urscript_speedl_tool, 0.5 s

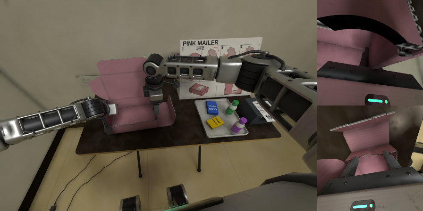R -18 435 369, -1 100 0, 17 0 -99, 73. L -241 489 374, -10 82 57, -98 0 -18, 9. Base. Head -12 50. Camera 512, 0 76 65, 100 0 0

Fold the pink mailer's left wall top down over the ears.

speedl(in_tool([0.000, 0.000, 0.000, 0.00, 0.00, 0.00]), a=5) # right
rq_move(83) # right
speedl(in_tool([-0.021, 0.000, -0.027, -0.01, 0.06, 0.00]), a=5) # left
rq_move(235) # left
set_base([0.000, 0.000, 0.000])
set_head([0.00, 0.00])
